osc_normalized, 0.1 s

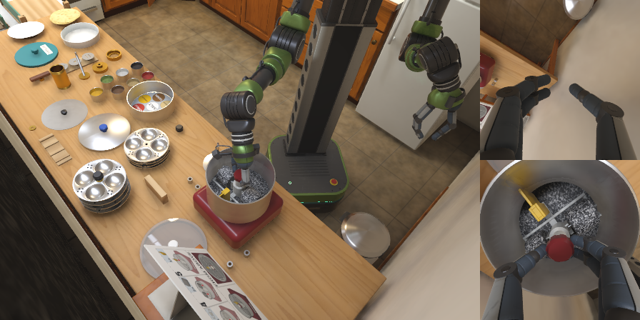R 665 -506 225, -2 1 -100, -98 -19 2, 34, tips 0 -26 146, 12 24 146, -12 25 146. L 603 57 337, 33 -11 -94, 28 96 -1, 28, tips 0 23 146, 12 -23 147, -12 -22 146. Base. Camera 1250 -586 1064, -61 8 -79, 6 100 5

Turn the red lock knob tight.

[-0.001, -0.001, 0.006, 0.003, -0.006, -0.025, 0.70, 0.000, 0.000, 0.000, 0.000, 0.000, 0.000, 0.000, 0.000, 0.000, 0.000, 0.000, 0.000, 0.000, 0.000, 0.000, 0.56, 0.000, 0.000, 0.000, 0.000, 0.000, 0.000, 0.000, 0.000, 0.000, 0.000, 0.000, 0.000]
